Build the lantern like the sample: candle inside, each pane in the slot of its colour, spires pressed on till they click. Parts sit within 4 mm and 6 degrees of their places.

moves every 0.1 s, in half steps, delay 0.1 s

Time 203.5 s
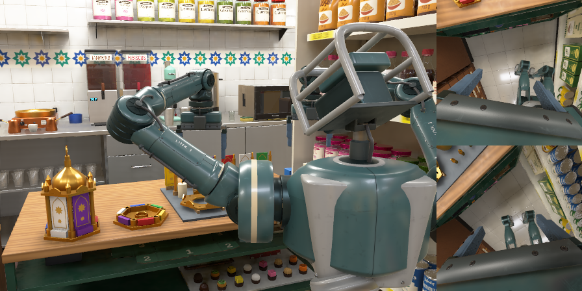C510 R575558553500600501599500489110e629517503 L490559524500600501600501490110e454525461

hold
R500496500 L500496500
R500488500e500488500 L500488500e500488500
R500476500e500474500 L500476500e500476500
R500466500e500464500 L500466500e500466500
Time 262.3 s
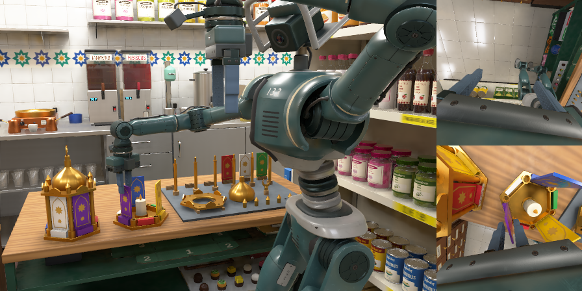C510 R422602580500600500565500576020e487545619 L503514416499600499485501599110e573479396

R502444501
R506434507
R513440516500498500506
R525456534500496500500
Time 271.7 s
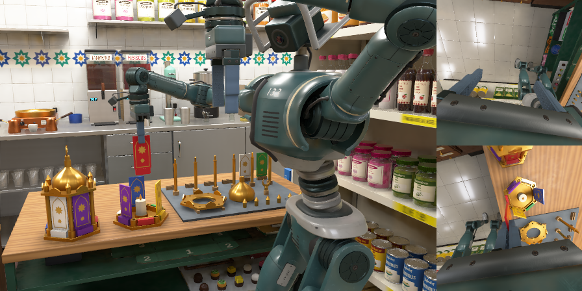C510 R439561577501600501467499594003e491524628 L503514416499600499485501599110e573479397

R502598501e509532506
R502592501e506530502
R500584500e504534500
R500576500e504530500
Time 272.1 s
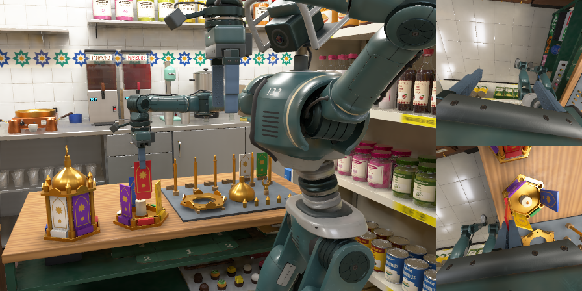C510 R439585577501600501467500594003e493534629 L503514416499600499485501599110e573479397

R500550500
hold
R500500500
hold
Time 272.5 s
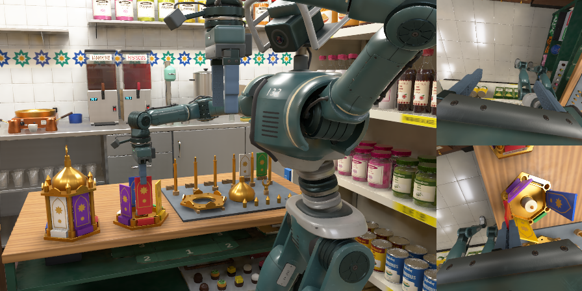C510 R439594577500600500467500594003e493536629 L503514416499600499485501599110e573479397

hold
R500504500
R500510500502500501500
R500514500
R500514500
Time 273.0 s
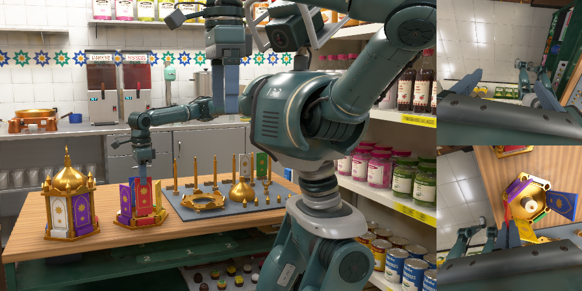C510 R439595577500600501467499594003e493536629 L503514416499600499485501599110e573479397

R500514500
R500514500
R500516500
R500516500
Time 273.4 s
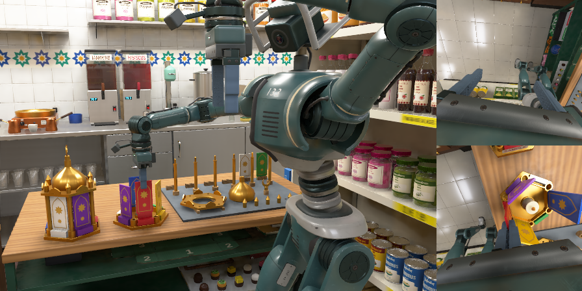C510 R439598577500600501467499594003e493537628 L503514416499600499485501599110e573479397

R500516500
R500516500
R500510500
hold
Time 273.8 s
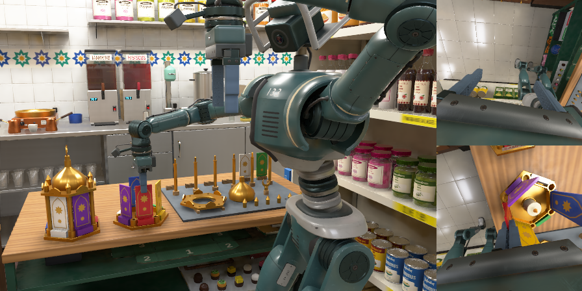C510 R439602577500600501467499594003e493539628 L503514416499600499485501599110e573479397

hold
R500500500500500500517
hold
hold
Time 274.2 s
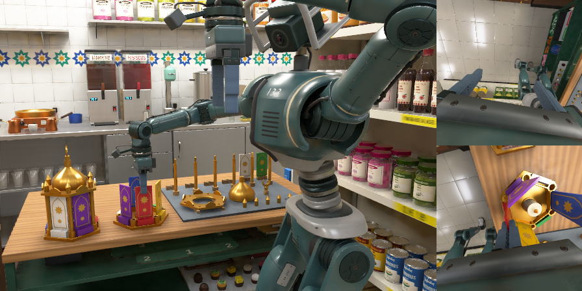C510 R439602577500600501467499594012e493539628 L503514416499600499485501599110e573479397

hold
hold
hold
hold
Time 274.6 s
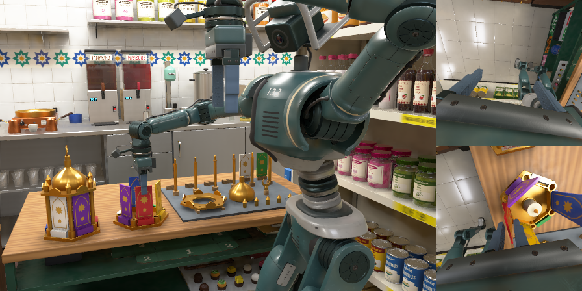C510 R439602577500600501467499594020e493539628 L503514416499600499485501599110e573479397

hold
hold
hold
hold
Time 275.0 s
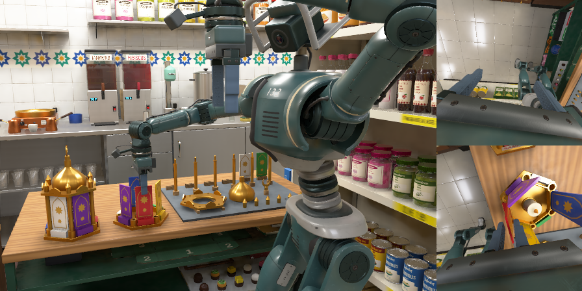C510 R439602577500600501467499594020e493539628 L503514416499600499485501599110e573479397

R500472500
R501442503
R504428506
R508430512500500500506
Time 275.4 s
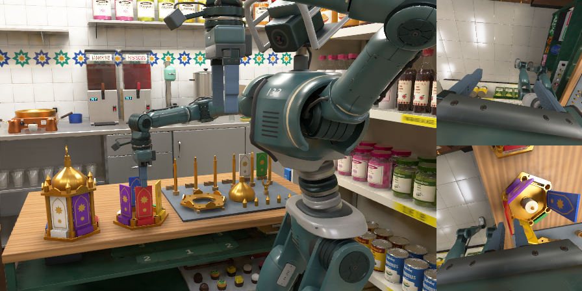C510 R440592577500600501467499594020e494535629 L503514416499600499485501599110e573479397

R521450528
R535472546
R548484562
R558488575
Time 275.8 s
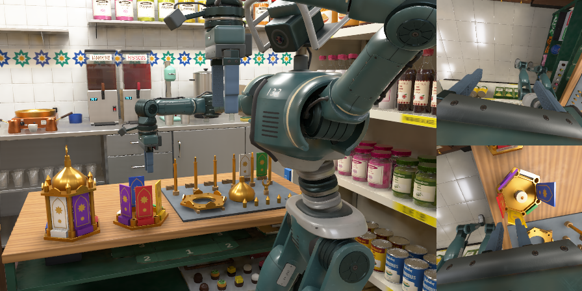C510 R447584587500600501467499594026e503532637 L503514416499600499485501599110e573479397

R564490582
R565492584
R565494584
R565496584
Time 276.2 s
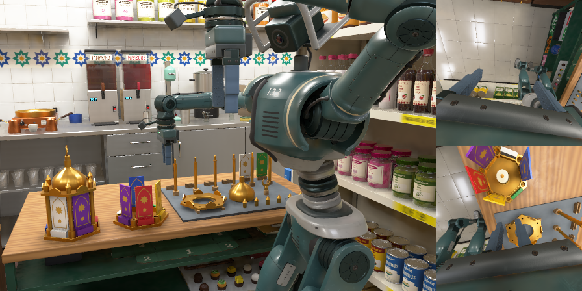C510 R459582603500600501467499594026e519528645 L503514416499600499485500599110e573479397

R565498584
R565498584501502498500e596478513
R565498584e594480503
R563500584
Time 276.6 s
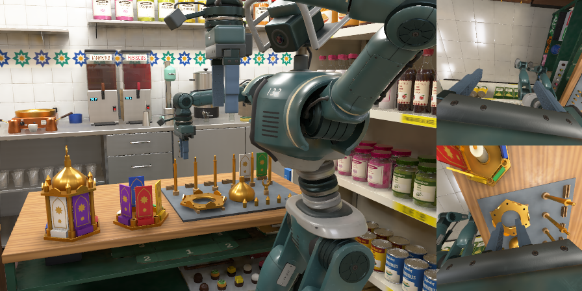C510 R474581622500600501467499595026e541521649 L503514416499600499485500599110e573479397

R565502584
R565500584500502500500
R565500584
R565500584
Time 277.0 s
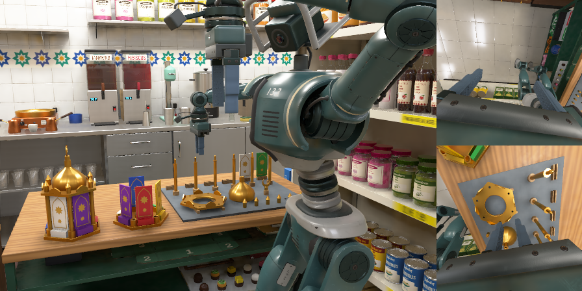C510 R489582641500600501468500595026e561516647 L503514416499600499485501599110e573479397

R565502584
R565504584e553498480
R565504584
R563504584500502500500
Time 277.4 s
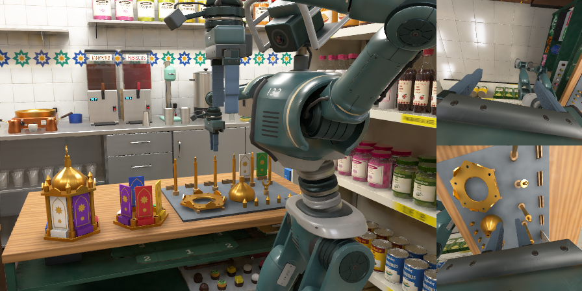C510 R503582660500600500468500595026e574514643 L503514416499600499485500599110e573479397

R563504584
R565506584
R565508584
R563510584
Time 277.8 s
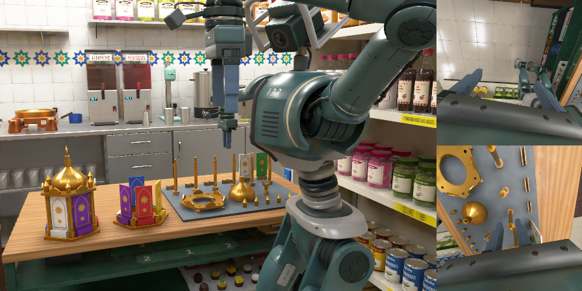C510 R518583679500600500469500595026e580514640 L503514416499600499485500599110e573479397

R563514584
R562518581
R556522574
R546526562
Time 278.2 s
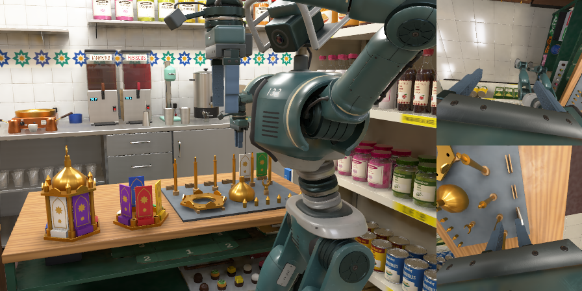C510 R532587697500600499469501595026e580516641 L503514416499600499485500599110e573479397

R532530543
R517530526
R508518512
hold
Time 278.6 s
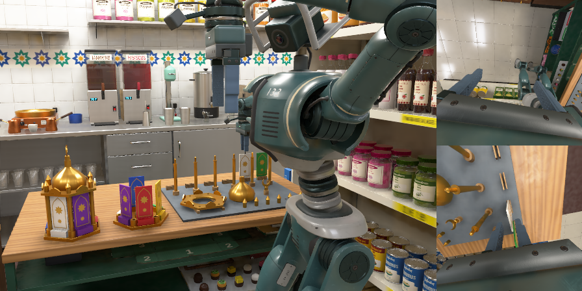C510 R538593705500600499469501595026e576521643 L503514416499600499485500599110e573479397

R500500500
hold
R500502500500502500500
R500512500
R497522501
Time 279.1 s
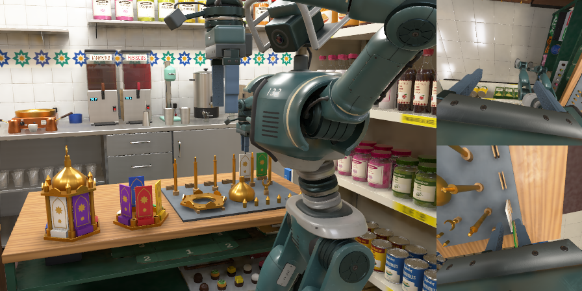C510 R538595706500600500470500595026e576521643 L503514416499600499485501599110e573479397

R497530501
R500534500
R500530500
R500524500
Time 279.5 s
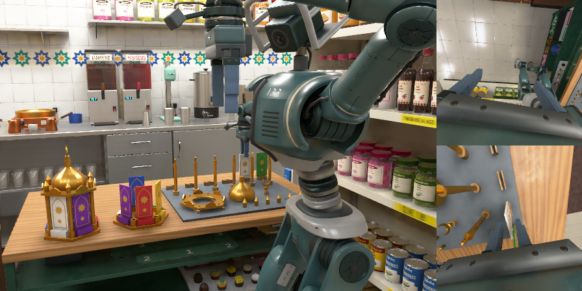C510 R538601706500600500470500595026e575524643 L503514416499600499485501599110e573479397

hold
R498504499
hold
R500500500500500500474
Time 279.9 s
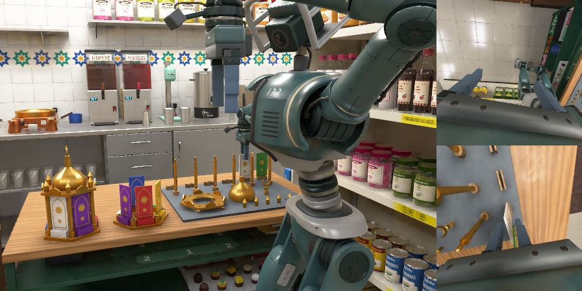C510 R538603706500600500470500595026e574525644 L503514416499600499485501599110e573479397

hold
hold
hold
hold
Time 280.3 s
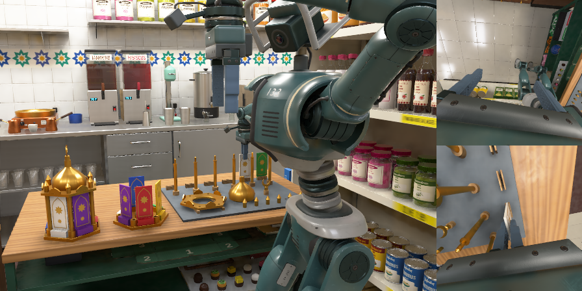C510 R538603706500600500470500595004e574525644 L503514416499600499485501599110e573479397

hold
hold
hold
R500470500
R500438500
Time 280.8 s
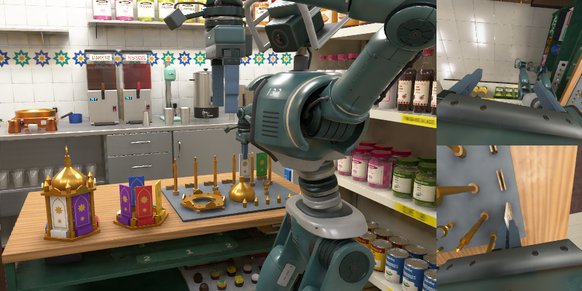C510 R538602706500600500470500595003e574525644 L503514416499600499485501599110e573479397

R501414498
R497402497
R484402485500498500500
R468408472498496499500
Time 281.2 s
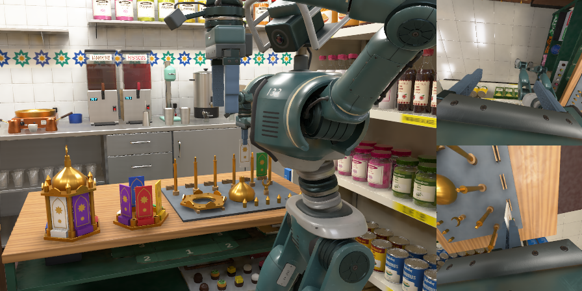C510 R537583705500600500470500595003e577518642 L503514416499600499485501599110e573479397

R453420457498494499500
R440432446499490502500
R432444438499488502500
R427456434498486499500e490492503
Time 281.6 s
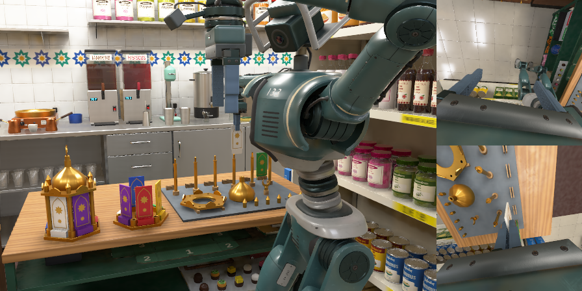C510 R524564693500600500463500593003e578509640 L503514416499600499485501599110e573479397

R424466433498484499500
R422472432500482500500
R422476430499480502500
R421478427499478502500
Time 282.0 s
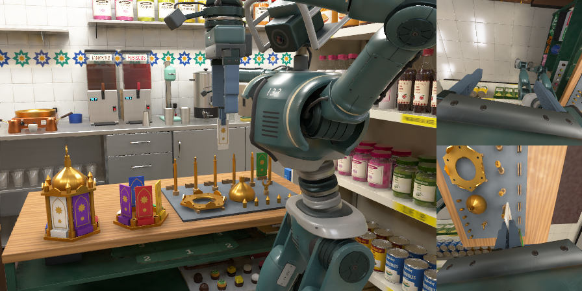C510 R509558679501600501452500588003e575508641 L503514416499600499485501599110e573479397

R421482429500476500500
R421486429498476499500
R421488427498476499500
R420490427500474500500
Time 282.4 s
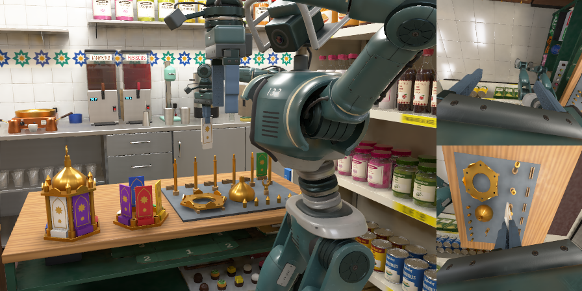C510 R492554663501600500437500578003e566509645 L503514416499600499485501599110e573479397

R419492429499474502500
R421494429499474502500
R421494429500474500500
R420496427500474500500
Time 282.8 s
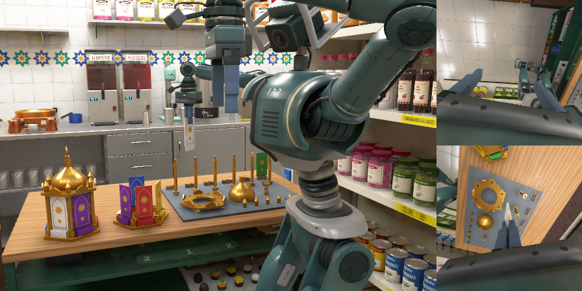C510 R474552647500600501423500563003e550513648 L503514416499600499485501599110e573479397

R420496427499474502500
R421496429500474500500
R421496429500476500500
R420496427499478502500e399526468
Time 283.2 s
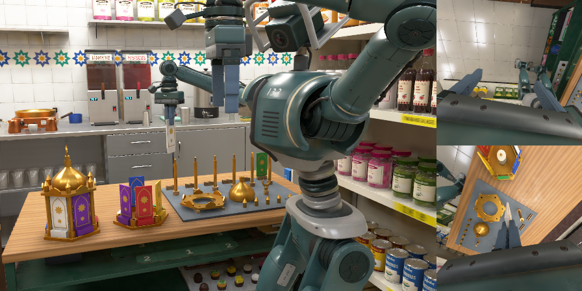C510 R456551631501600500412500547003e527524647 L503514416499600499485501599110e573479397

R420496427499478502500e409500463
R420496427500478500500e414494457
R420500427500480500500e416490451
R420502427499482502500e426480449 Le498500499
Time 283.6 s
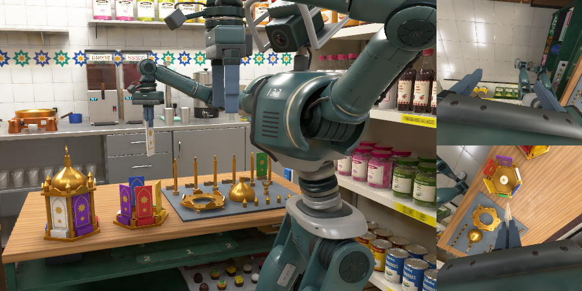C510 R438550615501600500405501531003e505527638 L503514416499600499485501599110e573479397

R422504430499486502500e435470448 Le498500499
R429504435499488502500e442468446
R442508446499490502500
R455518461
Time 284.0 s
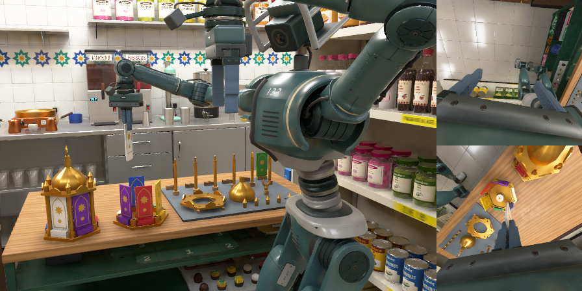C510 R422551600500600500402500521003e490521626 L503514416499600499485501599110e573479396

R474550479500498500500
R488580491
R496598499
R500604500
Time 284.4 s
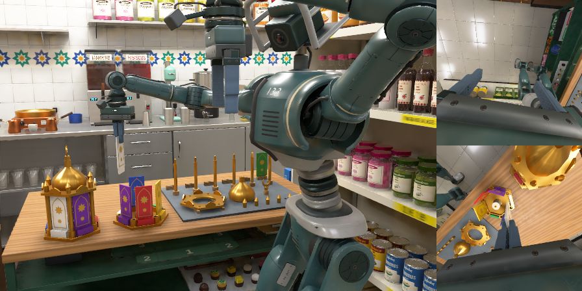C510 R417564595500600500402500519003e485524621 L503514416499600499485501599110e573479396

R502600501
R500592500
R500586500
R500576500
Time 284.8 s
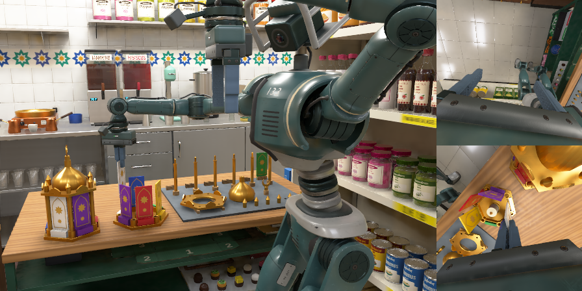C510 R417586595500600500402500519003e487533622 L503514416499600499485501599110e573479396

R500544500
hold
hold
hold
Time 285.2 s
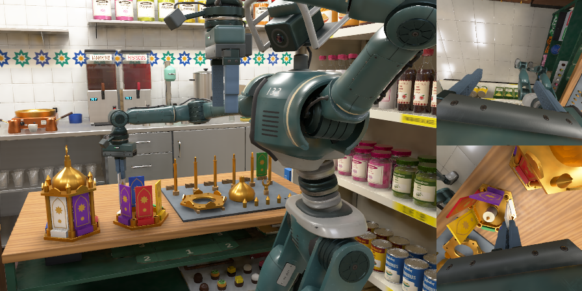C510 R417594595500600500402500519003e487538622 L503514416499600499485501599110e573479396

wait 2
R502506501500498500500
R503512499
R501514498502498501500
R500514500
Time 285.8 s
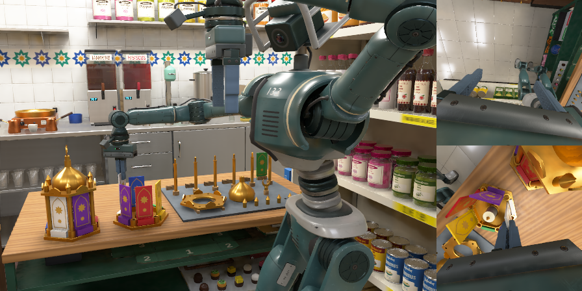C510 R417595595500600500402500518003e487538622 L503514416499600499485501599110e573479396

R500516500
R500516500
R500516500
R500516500
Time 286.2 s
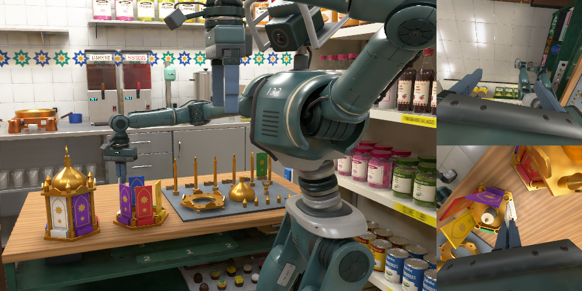C510 R417598595500600501402500518003e487539621 L503514416499600499485501599110e573479396

R500516500
R500514500
R500508500
hold
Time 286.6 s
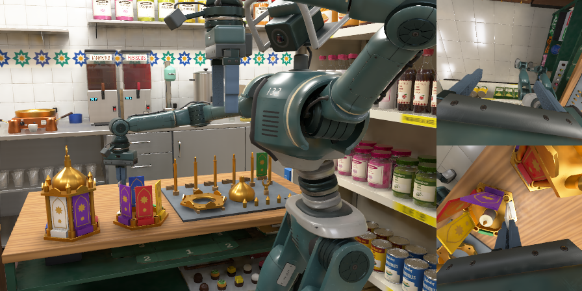C510 R417602595500600501402500518003e487541621 L503514416499600499485501599110e573479396

hold
R500502500500500500517
hold
hold
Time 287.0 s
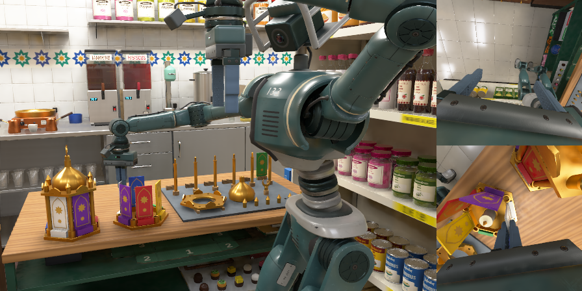C510 R417602595500600501402500518009e487541621 L503514416499600499485501599110e573479396

hold
hold
hold
hold
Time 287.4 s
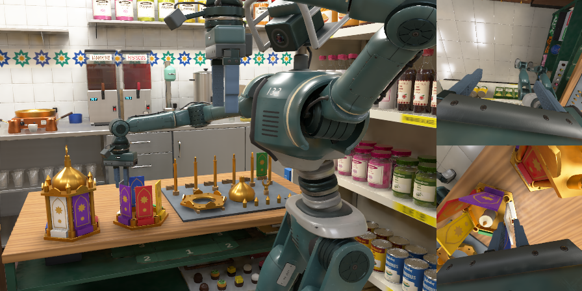C510 R417602595500600501402500518020e487541621 L503514416499600499485501599110e573479396

hold
R499470502
R501442503
R505428504
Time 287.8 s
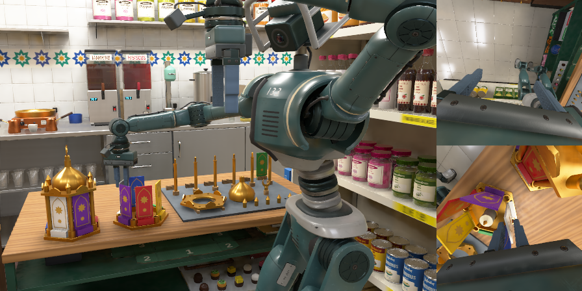C510 R417598595500600501402500518020e487539622 L503514416499600499485501599110e573479396

R510430506500502500506
R525450519500504500500
R542474536498504499500
R560486550498506499500e557482555
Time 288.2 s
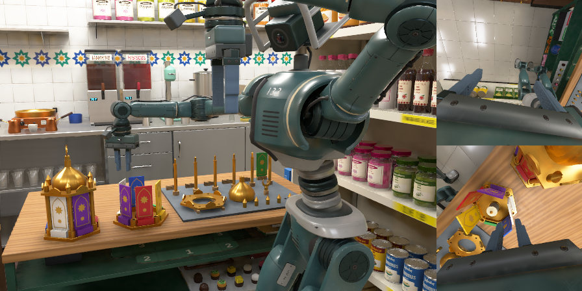C510 R420586597499600501402499519026e490535625 L503514416499600499485500599110e573479396

R573490560500510500500
R580492564500514500500
R581494567500514500500
R581496567501516498500
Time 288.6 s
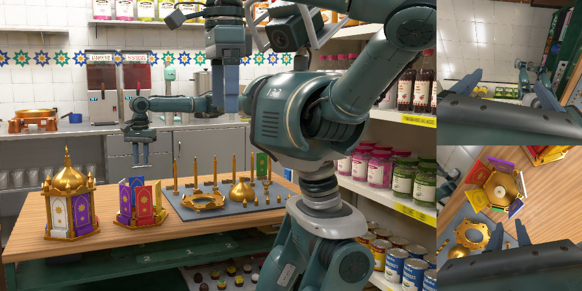C510 R435583610499600501404499526026e505532638 L503514416499600499485501599110e573479397

R582498565499516497500
R582500565498518499500
R581498567500520500500
R581500567501520498500
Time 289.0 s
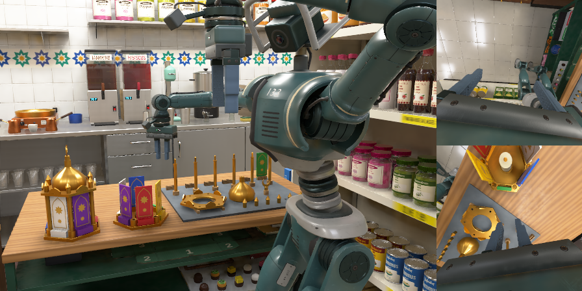C510 R456583627499600500408499540026e531524648 L503514416499600499485501599110e573479397

R581502567501520498500
R581502567500520500500
R583500568498522499500e588470496
R581500567500522500500e581478492
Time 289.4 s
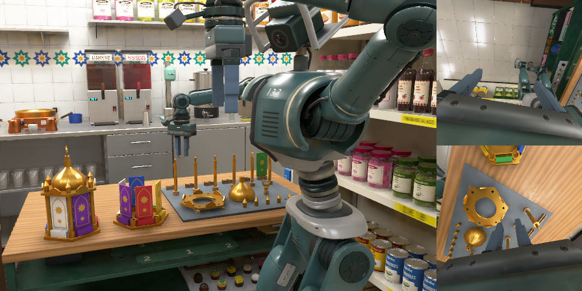C510 R471583640500600501415499552026e546518649 L503514416499600499485501599110e573479397

R581502567500522500500
R581504567501524498500
R582504565501524498500
R581504567500522500500
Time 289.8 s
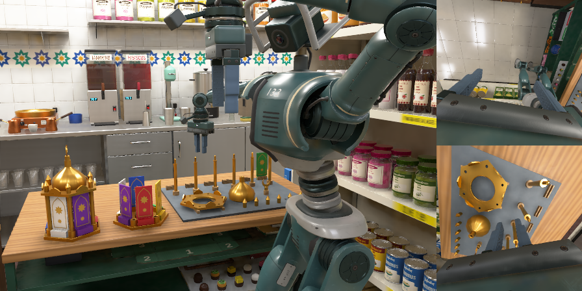C510 R490584655500600500426500567026e563513646 L503514416499600499485500599110e573479396

R581502567500522500500e553492480
R581502567500522500500e549498481
R581504567500522500500
R581506567501520498500
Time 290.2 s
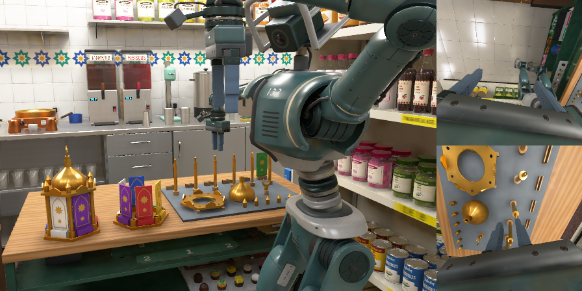C510 R510584672500600500440500580026e577510641 L503514416499600499485501599110e573479396

R581506567501520498500
R582506565500518500500
R582506565500518500500
R581508567500518500500
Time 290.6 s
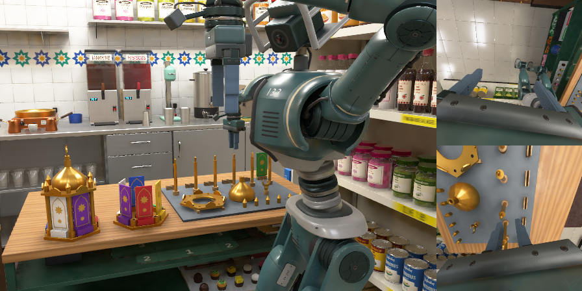C510 R526586685500600500451500587026e582510638 L503514416499600499485501599110e573479396

R581508567501516498500
R579510566501514498500
R579514566500512500500
R573516560502510501500
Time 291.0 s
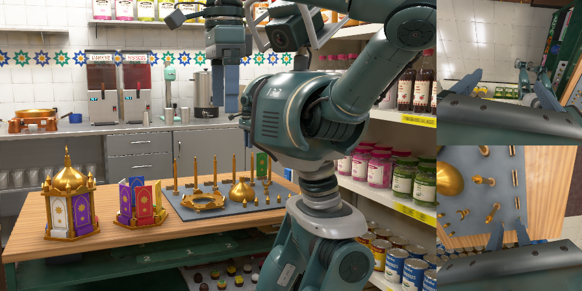C510 R544588700500600499462501593026e583513638 L503514416499600499485500599110e573479396

R562518551503508499500
R545520538501506498500
R529520525
R514514514
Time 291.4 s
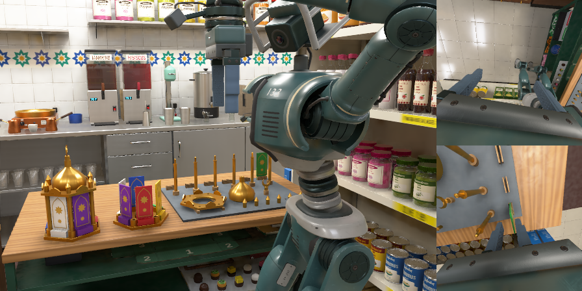C510 R558592711500600499469501595026e579520641 L503514416499600499485500599110e573479396

hold
R500500500
hold
R500502500
